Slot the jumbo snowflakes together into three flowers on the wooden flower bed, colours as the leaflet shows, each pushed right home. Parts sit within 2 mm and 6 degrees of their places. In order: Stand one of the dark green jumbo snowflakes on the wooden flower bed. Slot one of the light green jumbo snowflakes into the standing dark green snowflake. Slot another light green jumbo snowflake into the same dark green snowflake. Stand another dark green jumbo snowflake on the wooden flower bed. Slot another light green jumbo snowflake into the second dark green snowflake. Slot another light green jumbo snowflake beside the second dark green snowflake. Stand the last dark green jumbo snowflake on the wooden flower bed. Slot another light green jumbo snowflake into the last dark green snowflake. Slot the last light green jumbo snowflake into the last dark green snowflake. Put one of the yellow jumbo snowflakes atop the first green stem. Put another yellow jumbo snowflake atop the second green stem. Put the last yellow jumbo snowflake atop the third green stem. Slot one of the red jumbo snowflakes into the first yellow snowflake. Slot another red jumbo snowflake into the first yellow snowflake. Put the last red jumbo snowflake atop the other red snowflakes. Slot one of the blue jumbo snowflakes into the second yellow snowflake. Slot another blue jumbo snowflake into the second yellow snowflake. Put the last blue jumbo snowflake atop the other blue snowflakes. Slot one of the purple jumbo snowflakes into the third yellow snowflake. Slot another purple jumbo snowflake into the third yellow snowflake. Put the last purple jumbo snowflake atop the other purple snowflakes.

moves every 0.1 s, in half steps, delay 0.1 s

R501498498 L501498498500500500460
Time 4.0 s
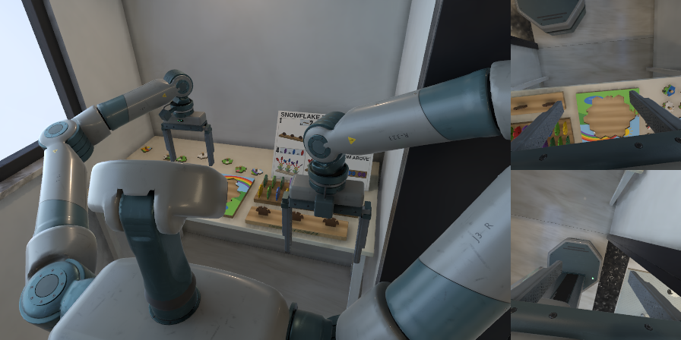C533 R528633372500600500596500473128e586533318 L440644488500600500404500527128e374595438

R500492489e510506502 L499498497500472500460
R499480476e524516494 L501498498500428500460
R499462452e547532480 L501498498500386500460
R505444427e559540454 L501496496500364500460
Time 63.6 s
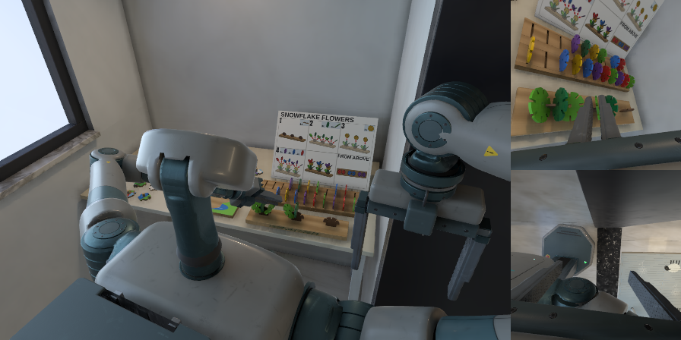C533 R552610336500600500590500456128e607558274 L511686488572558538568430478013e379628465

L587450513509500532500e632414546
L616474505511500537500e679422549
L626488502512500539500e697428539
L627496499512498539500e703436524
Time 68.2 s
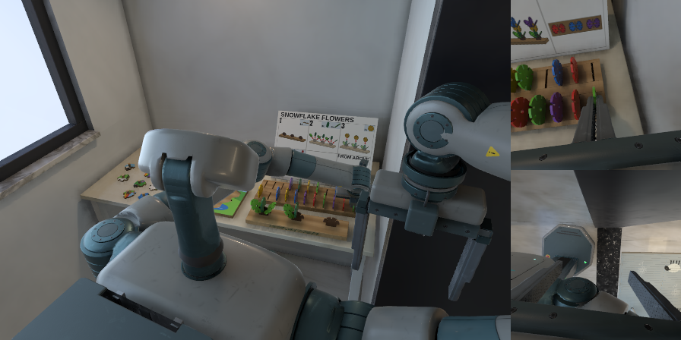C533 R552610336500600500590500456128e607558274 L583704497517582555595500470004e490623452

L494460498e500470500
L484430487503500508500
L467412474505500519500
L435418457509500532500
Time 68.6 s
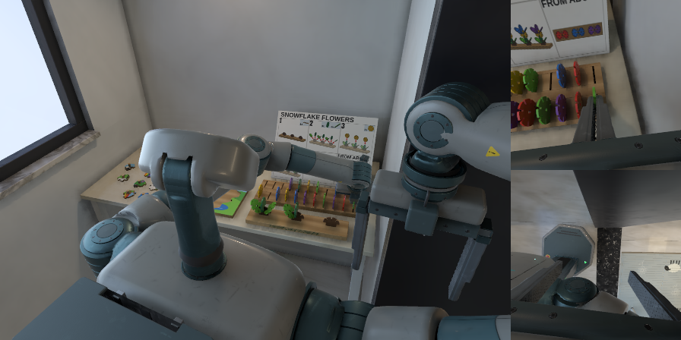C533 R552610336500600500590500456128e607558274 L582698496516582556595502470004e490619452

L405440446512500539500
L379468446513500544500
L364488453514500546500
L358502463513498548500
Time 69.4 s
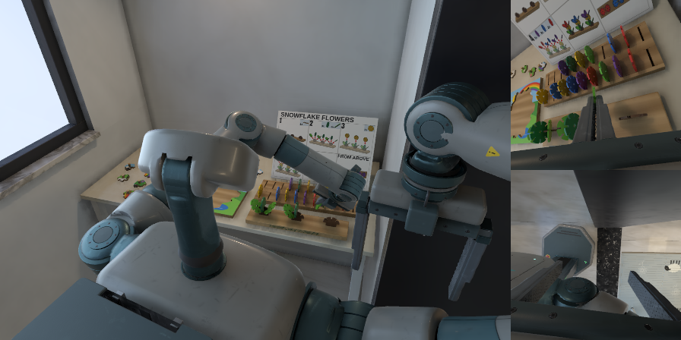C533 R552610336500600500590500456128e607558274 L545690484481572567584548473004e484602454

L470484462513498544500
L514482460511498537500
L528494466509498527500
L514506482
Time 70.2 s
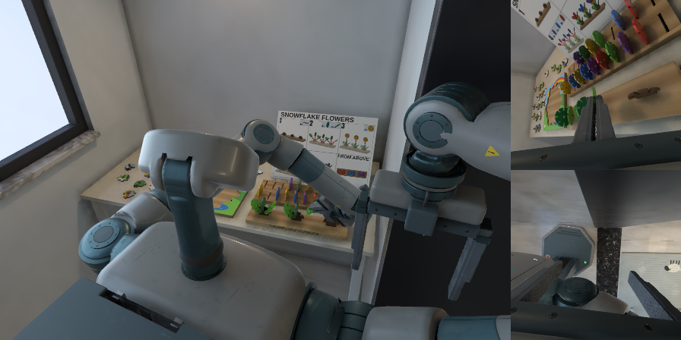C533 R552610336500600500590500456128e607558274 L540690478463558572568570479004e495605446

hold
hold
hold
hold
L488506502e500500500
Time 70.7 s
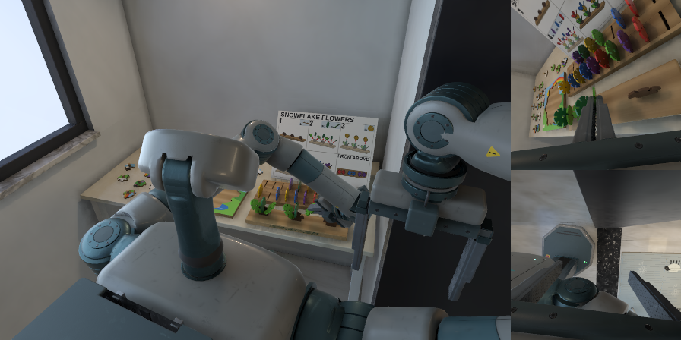C533 R552610336500600500590500456128e607558274 L540691478463558572568570479004e495606446

L481514503
L474518505
L474520507
L474520507
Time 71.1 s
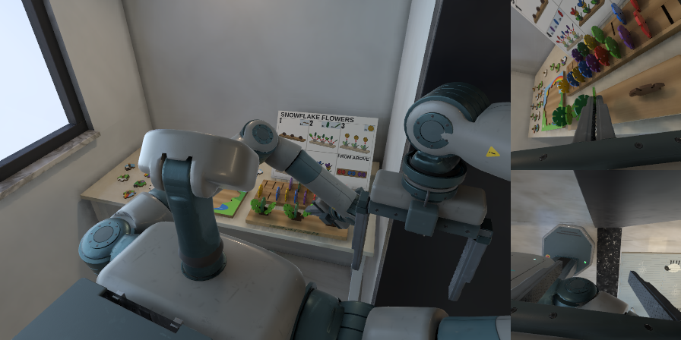C533 R552610336500600500590500456128e607558274 L537693479463558573568570479004e494606447

L476522508
L476522506
L476522506
L479518505
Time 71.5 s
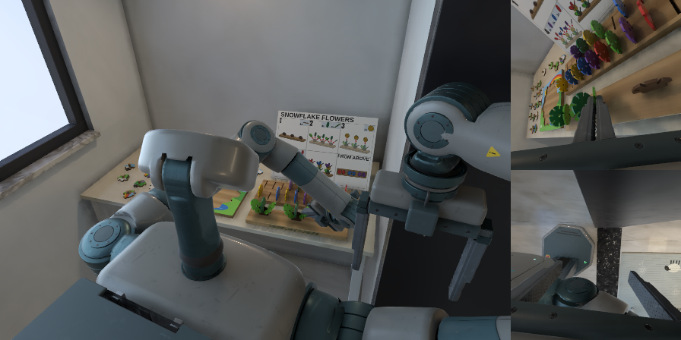C533 R552610336500600500590500456128e607558274 L534696480463558573568570478004e492607449

hold
L483512504
hold
L488508502497498501500
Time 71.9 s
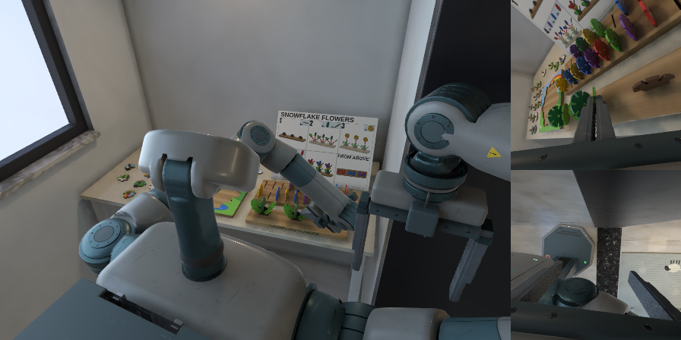C533 R552610336500600500590500456128e607558274 L533698480464557573568570478004e492608449

hold
L491504501
L496500500
L496498500497498501515
L496498500497498501509
hold
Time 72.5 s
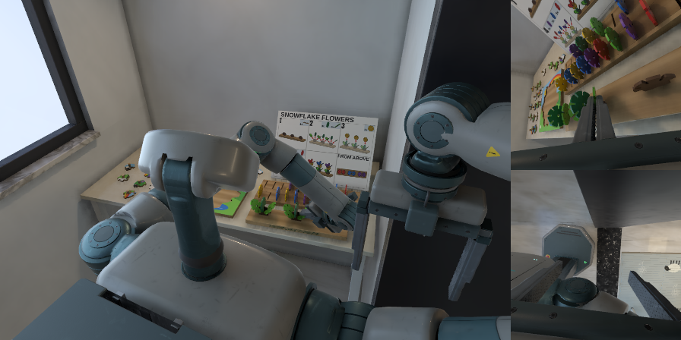C533 R552610336500600500590500456128e607558274 L533698480463558573567571478005e492608449

hold
hold
hold
hold
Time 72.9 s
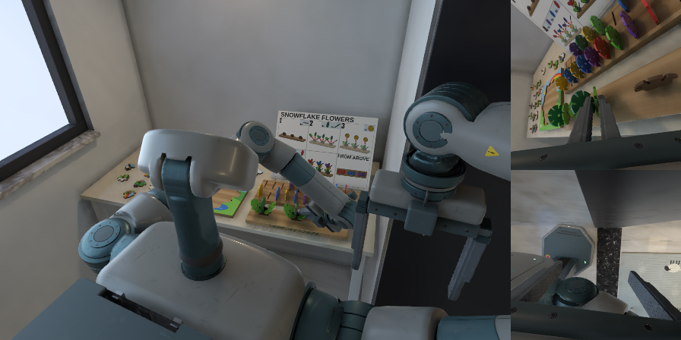C533 R552610336500600500590500456128e607558274 L533698480462558572567571478013e491608449

L500496500
L510486495
L528466489
L544448487498500495500
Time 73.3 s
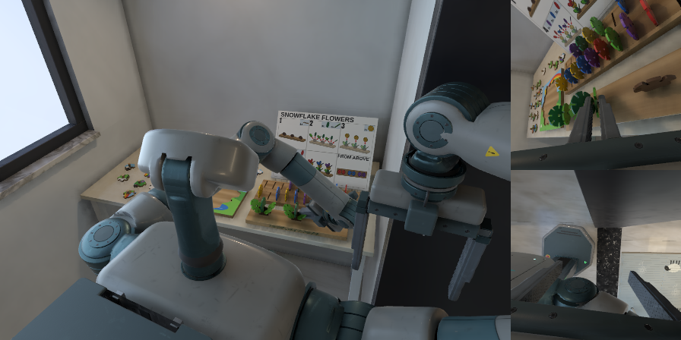C533 R552610336500600500590500456128e607558274 L534697480462558572567571478013e492608449

L555434492489498489500
L551436503479498481500
L536446523470496473500
L519460540466496467500
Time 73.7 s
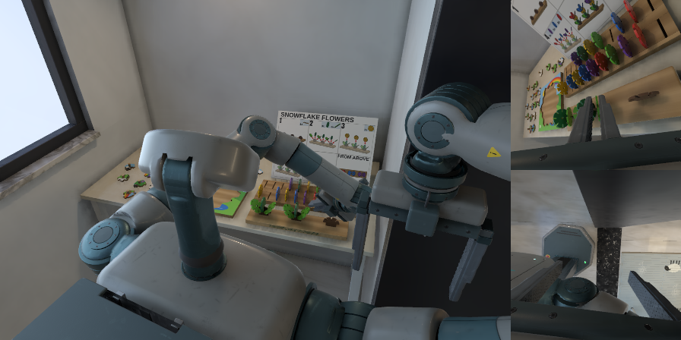C533 R552610336500600500590500456128e607558274 L542687479465565568572565474013e493603447

L505472552465494465500
L499478558465494465500
L495482562464492466500
L491484567462492466500
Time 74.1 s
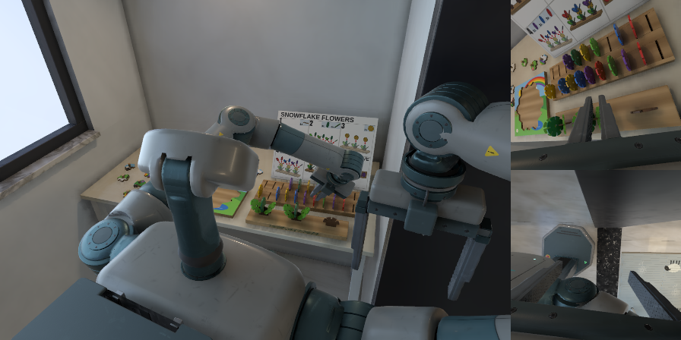C533 R552610336500600500590500456128e607558274 L544683487477582552583545466013e481599456

L487486577462490466500
L482488590465488463500
L479490603468486462500
L475494617476486463510
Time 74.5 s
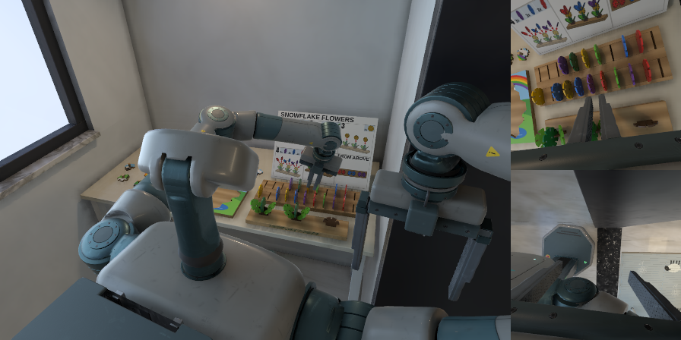C533 R552610336500600500590500456128e607558274 L542681500492594533591520464013e467601464

L473498629487488467500
L471514633499492474500
L471532628510496480500
L475552606515500489500
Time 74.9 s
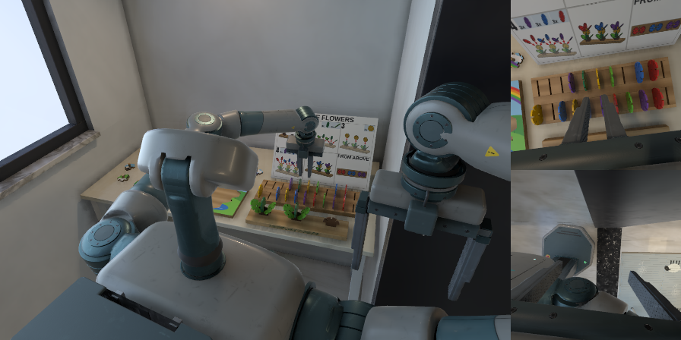C533 R552610336500600500590500456128e607558274 L538682520506597525595502470023e457607469

L483562571516500493500
L490558537
L495542513
L497524503504500500500
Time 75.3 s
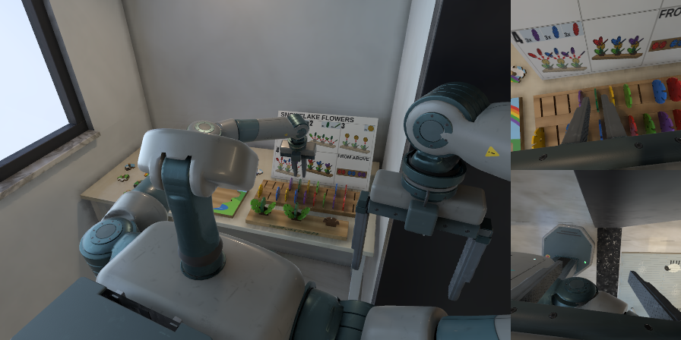C533 R552610336500600500590500456128e607558274 L536691532510595531595500470023e455615470

L498510499
hold
hold
hold
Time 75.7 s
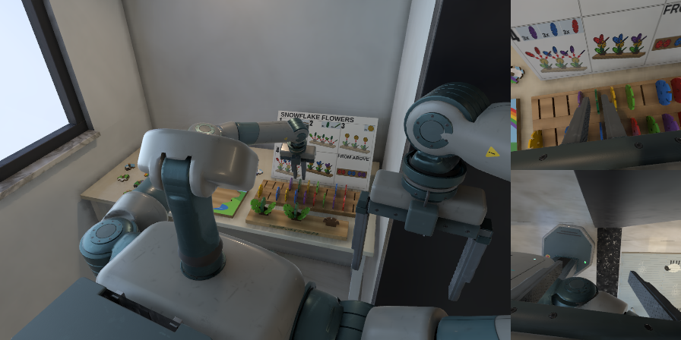C533 R552610336500600500590500456128e607558274 L536693532510594532595500470023e455616470

hold
hold
hold
L499498497
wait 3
L497520497
L497538497
L495554496
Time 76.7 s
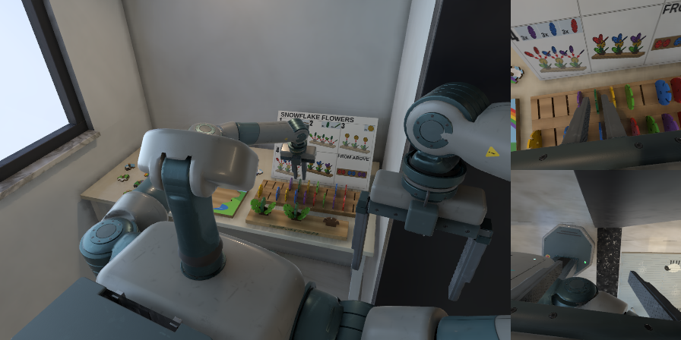C533 R552610336500600500590500456128e607558274 L536694532510594533595500470023e455617470

L496554499
L496540499
L498526499
hold
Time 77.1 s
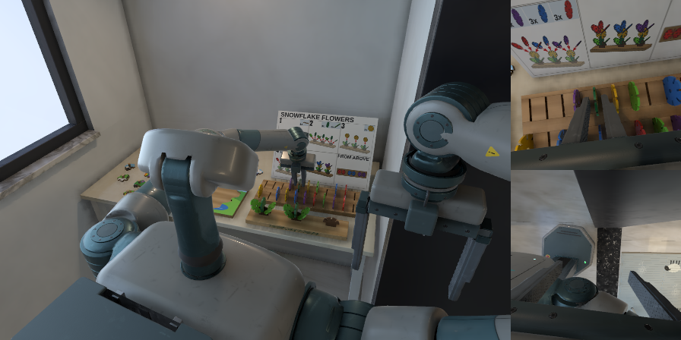C533 R552610336500600500590500456128e607558274 L536703532510594532595500470023e455622470

hold
hold
L496498499501500498478
hold
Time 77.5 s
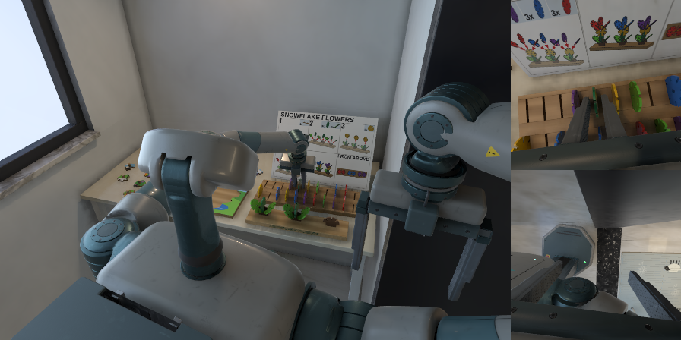C533 R552610336500600500590500456128e607558274 L536704532510594532595500470023e456623470

L496498499
L496498499500500500500
hold
hold
L498478499
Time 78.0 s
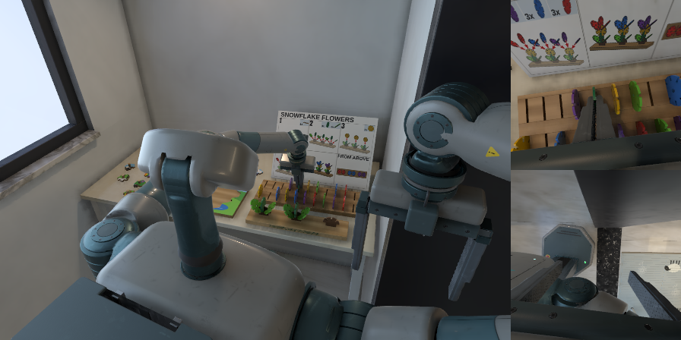C533 R552610336500600500590500456128e607558274 L536704532510594533595500470004e455622470

L500454496
L505420483e496448499
L511400461
L521402431
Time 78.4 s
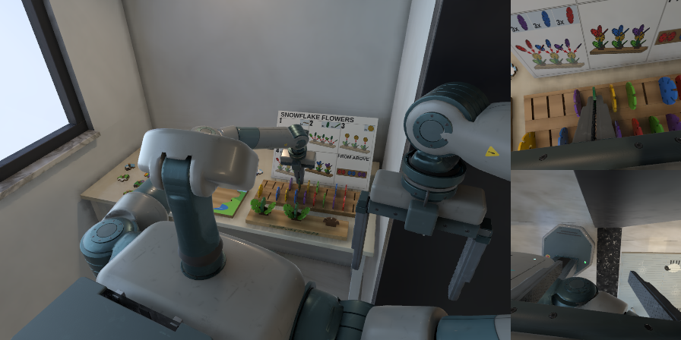C533 R552610336500600500590500456128e607558274 L536697531511594533595500470004e454619470

L531416400
L539432380
L542442371
L544448367
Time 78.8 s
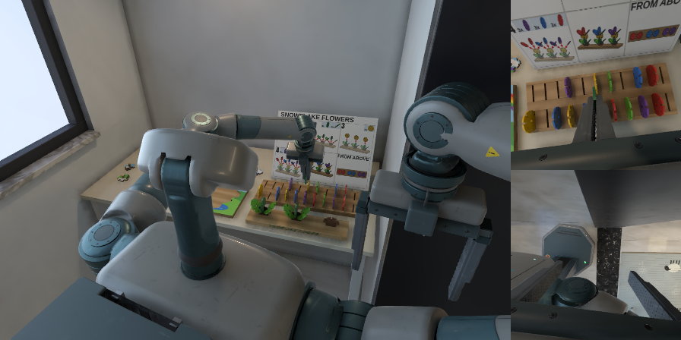C533 R552610336500600500590500456128e607558274 L541683516511594533595500470004e453608470

L543452364497500501500
L543456364
L543464362
L545482365e554470472
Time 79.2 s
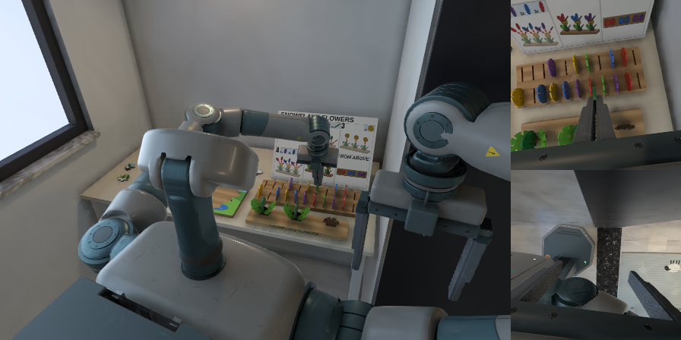C533 R552610336500600500590500456128e607558274 L549676494510594533595500470004e457600467

L542502371
L533530401
L519550435
L508556469
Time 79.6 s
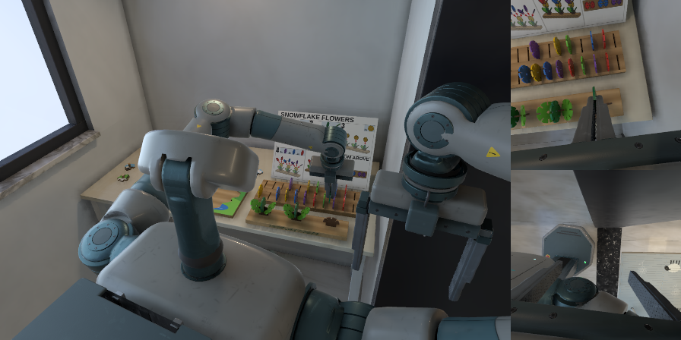C533 R552610336500600500590500456128e607558274 L556677475510594533595501470004e465596463

L501548487
L498532495
L497520497
L499512497
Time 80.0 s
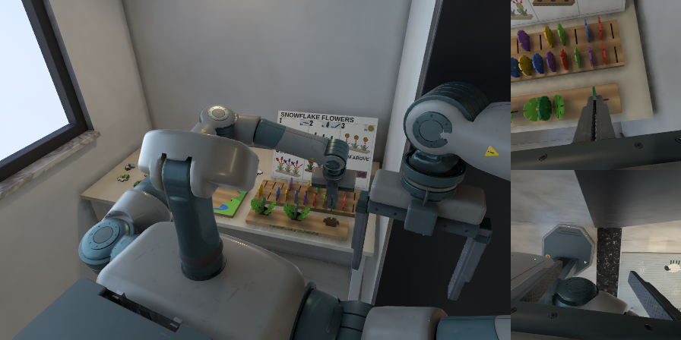C533 R552610336500600500590500456128e607558274 L556685473510594532595500470004e468601463

hold
hold
hold
hold
L498506499
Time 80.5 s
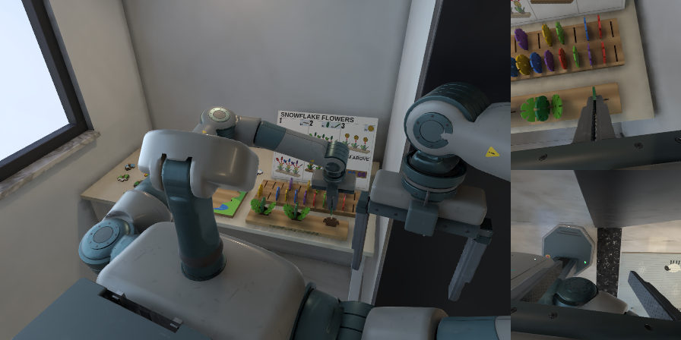C533 R552610336500600500590500456128e607558274 L556686473510594532595500470004e468602463

L499514497
L499524497
L498528499
L498530499
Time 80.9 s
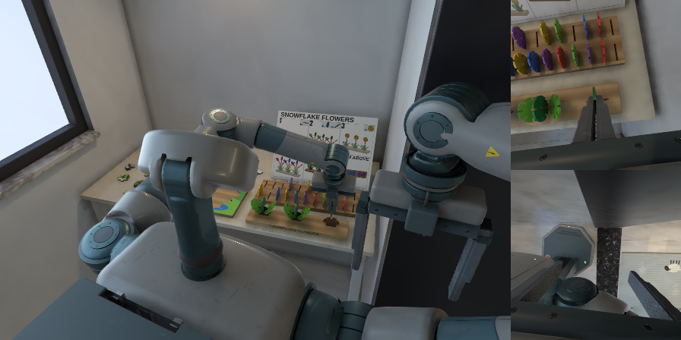C533 R552610336500600500590500456128e607558274 L557689472510594532595500470004e468603463

L498530499
L496530499
L496530499
L496524500
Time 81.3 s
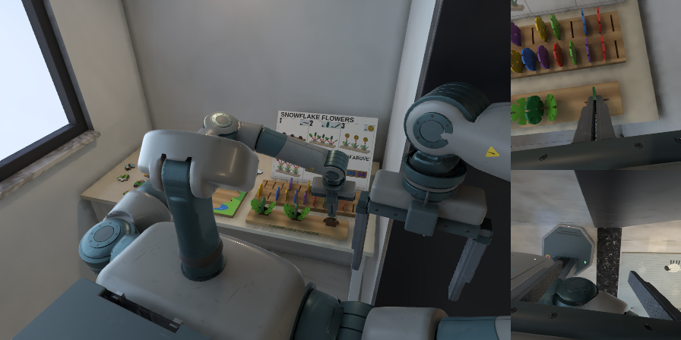C533 R552610336500600500590500456128e607558274 L557693472510594533595500470004e469606463

hold
hold
hold
hold
L496502499
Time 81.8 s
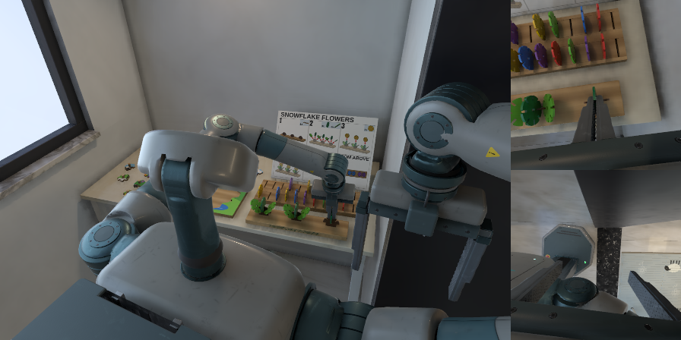C533 R552610336500600500590500456128e607558274 L557695472510594533595500470004e469608464

L496500499499500502514
L496500499499500502509
L498498499
hold
L498494499
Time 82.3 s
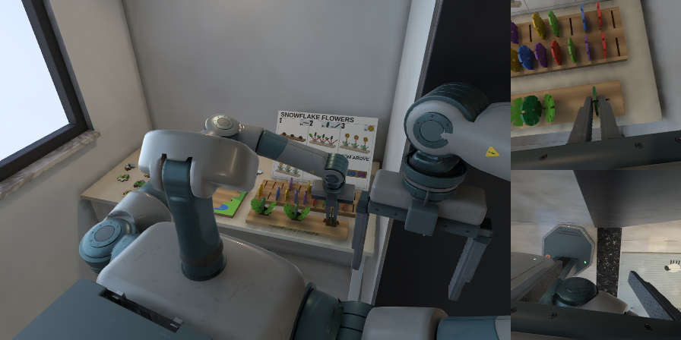C533 R552610336500600500590500456128e607558274 L557696472509594532595501470013e469608463

hold
L497492501
L497472501
L498446499
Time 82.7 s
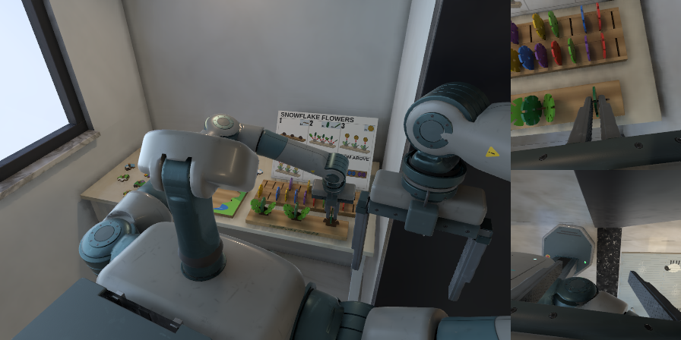C533 R552610336500600500590500456128e607558274 L557695472509594532595501470013e469607463

L497412501501500498500
L496392511503500497500e488436493
L491398544510500495500
L488420579519500495500
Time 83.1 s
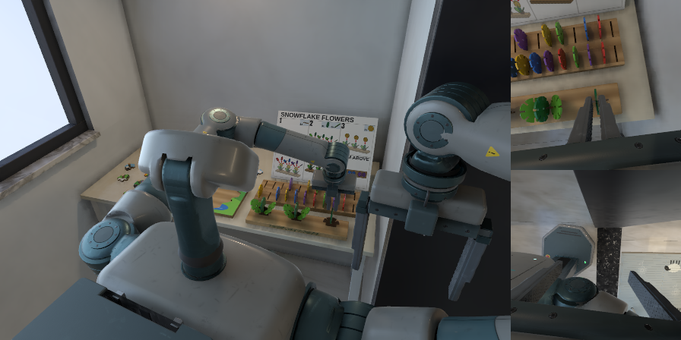C533 R552610336500600500590500456128e607558274 L557684473510594533595500470013e468601463

L484456612524500492500
L482484628527500491500
L481504635527500491500
L481518635525500491510
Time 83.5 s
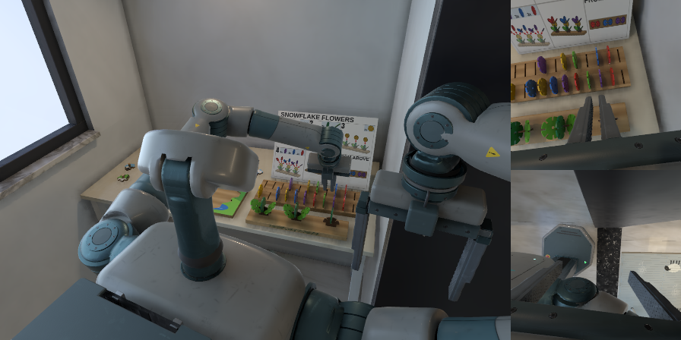C533 R552610336500600500590500456128e607558274 L555675488513589543595500470013e463596464

L485530632520500493500
L487542626515500495500
L488558611e503556510
L491570593e509558506
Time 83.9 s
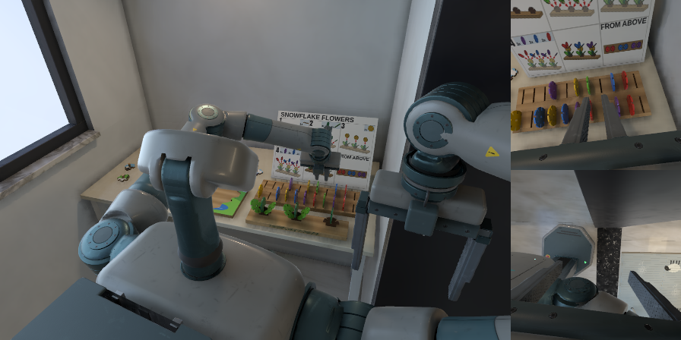C533 R552610336500600500590500456128e607558274 L553679509517583553595500470023e459602467

L496568565
L499560540
L501542520
L501526509
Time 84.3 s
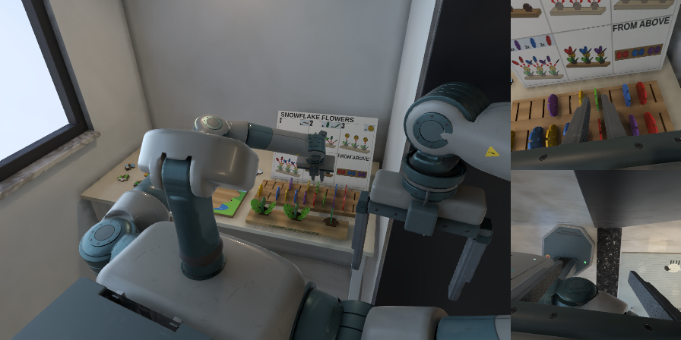C533 R552610336500600500590500456128e607558274 L552690522517582554595501470023e461610468

hold
hold
L498500499501500498500
hold
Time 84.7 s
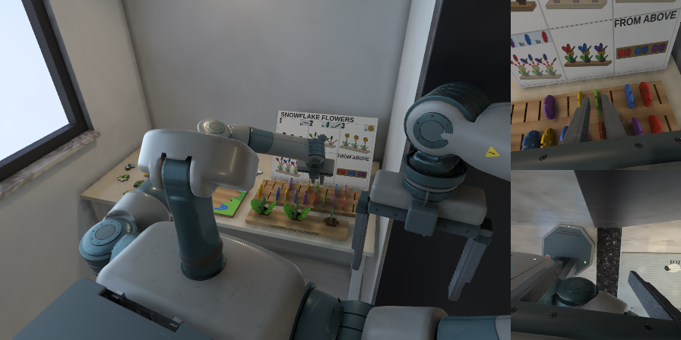C533 R552610336500600500590500456128e607558274 L552693523517582554595500470023e461613468

hold
hold
L499518504
L500540511
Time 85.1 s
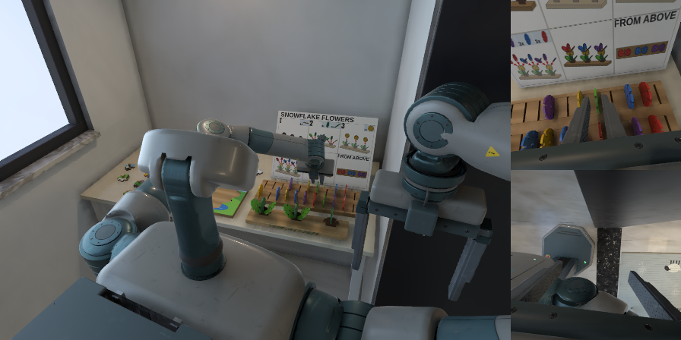C533 R552610336500600500590500456128e607558274 L552693523517582555595500470023e461613468

L501556513
L503556514
L503540510
L500524506
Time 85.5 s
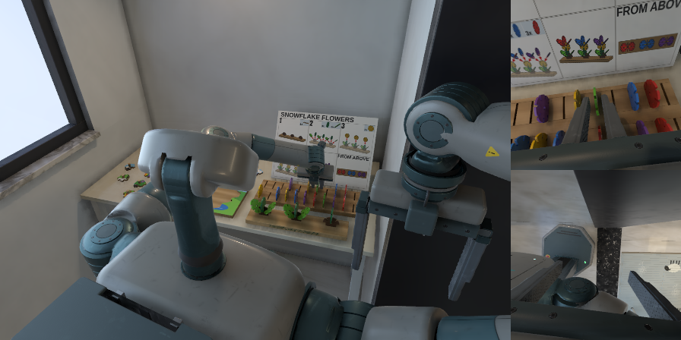C533 R552610336500600500590500456128e607558274 L553702526517582554595500470023e463618467

L499510502
hold
hold
L496498499500500500478
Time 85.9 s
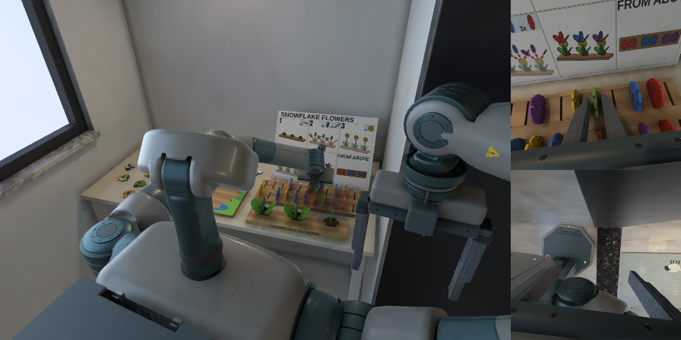C533 R552610336500600500590500456128e607558274 L553704526517582555595500470023e464621467

hold
hold
hold
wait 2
L498480499
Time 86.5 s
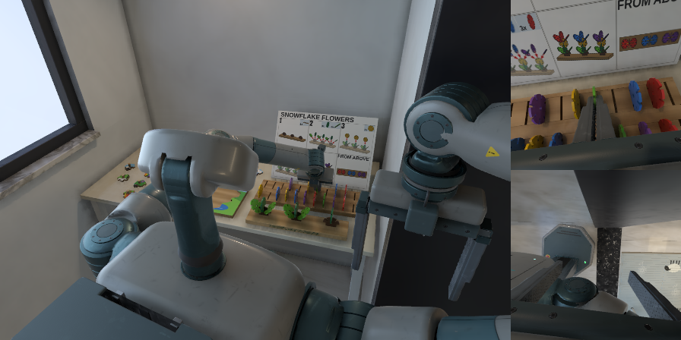C533 R552610336500600500590500456128e607558274 L553704526517582555595500470004e464621467

L496460499
L493428486501500498500
L486408471498500493500
L477410448494500483500e431432518
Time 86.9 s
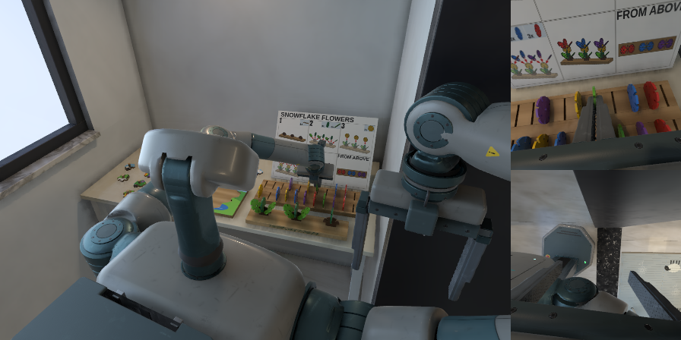C533 R552610336500600500590500456128e607558274 L553698525518582555595500470004e463618467

L470426430490500470500e400448525
L462448416486500460500e381468528
L457462408485500457500
L455470403483502455500
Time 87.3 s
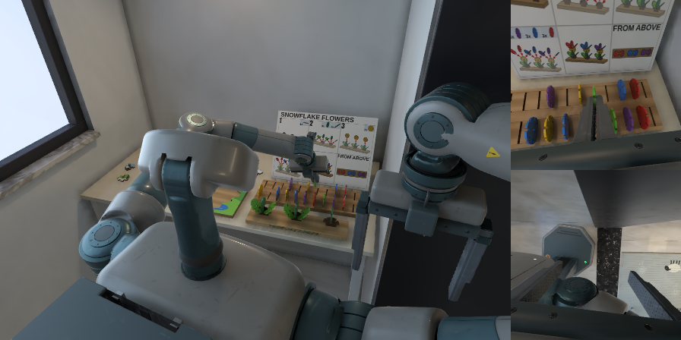C533 R552610336500600500590500456128e607558274 L548686515531580551594483470004e449608471

L456476399483502455500
L456480399484502453500e373538512
L457484397484500453500
L457488397484500453500
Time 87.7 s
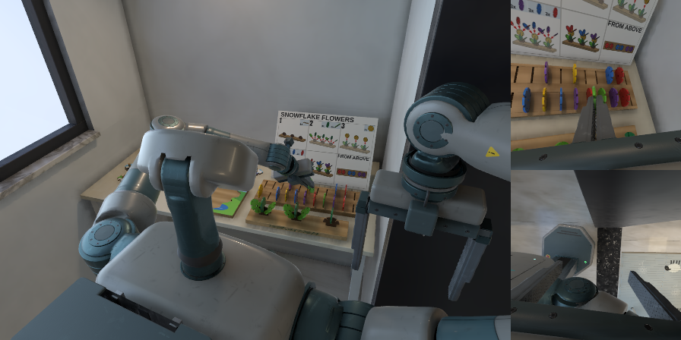C533 R552610336500600500590500456128e607558274 L542682499550574545586458472004e428611474

L463494397485500456500e397576498
L481508407486502458500
L504526418487502463500
L523542440491500473500
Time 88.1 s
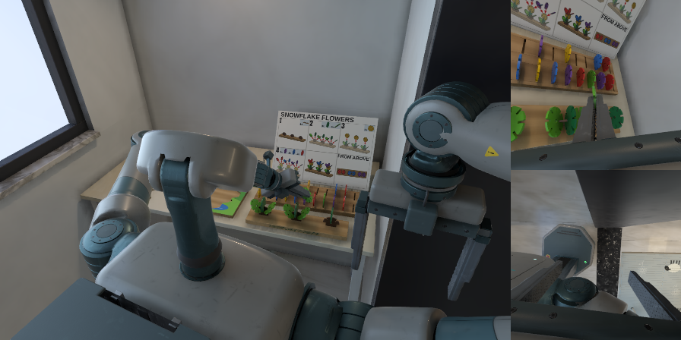C533 R552610336500600500590500456128e607559274 L537682484567563540574437476004e411622474

L535544460e520572497
L535538477498500493500e530546499
L527528485
L518522492
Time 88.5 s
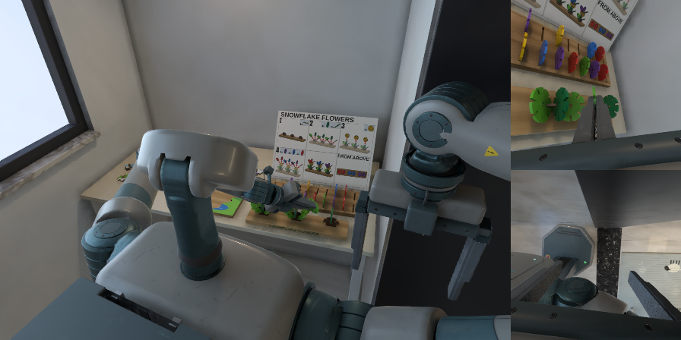C533 R552610336500600500590500456128e607558274 L542689477572558538568430478004e412634474

L511512494
L506506496
hold
hold
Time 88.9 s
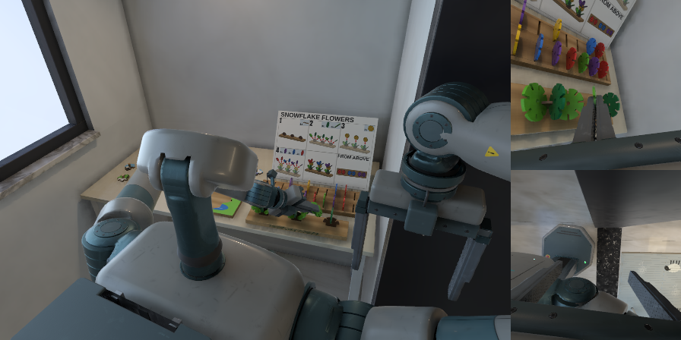C533 R552610336500600500590500456128e607558274 L544691476572558537568429478004e414637473

hold
L506506496
L514512493
L519518490
L521520491
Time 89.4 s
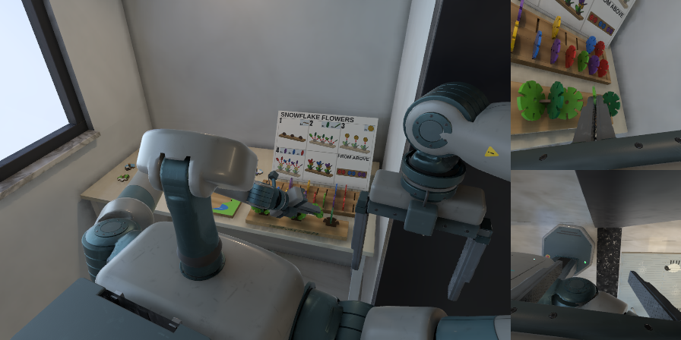C533 R552610336500600500590500456128e607558274 L545693476572558537568430479004e416638473

L521520491e524516499
L519520490e524514499
L519520490
L519522490
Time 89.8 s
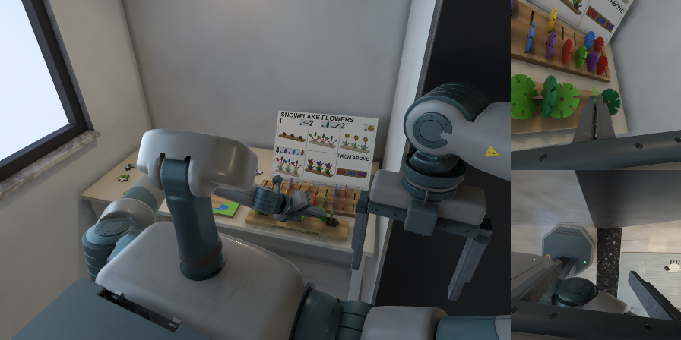C533 R552610336500600500590500456128e607558274 L549696475572558538567429479004e419641473

L516518493
hold
hold
hold
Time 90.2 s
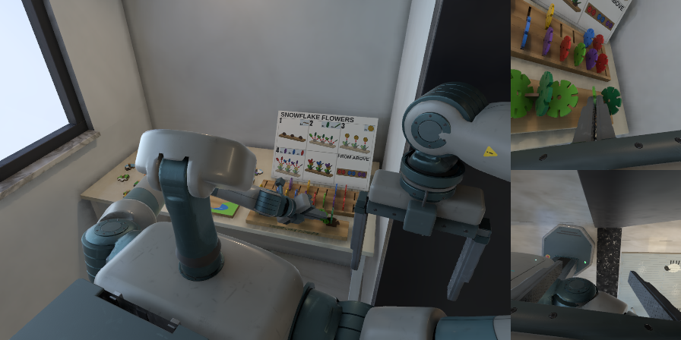C533 R552610336500600500590500456128e607558274 L551697474573557538567429478004e422643473

hold
hold
L499502497
L496500499500500500515
L496500499500500500509
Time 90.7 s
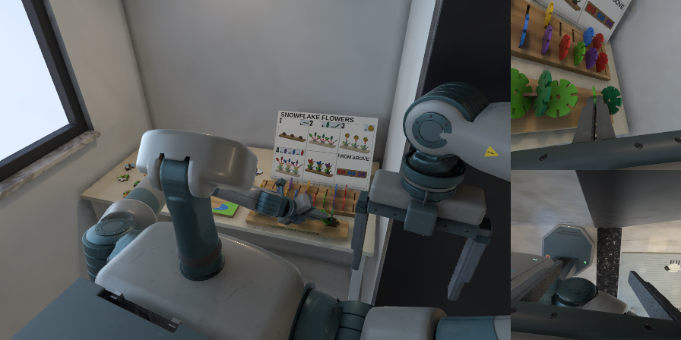C533 R552610336500600500590500456128e607558274 L551698474573557538567429478004e422643473

hold
hold
L496496499
L496496499
L493492502
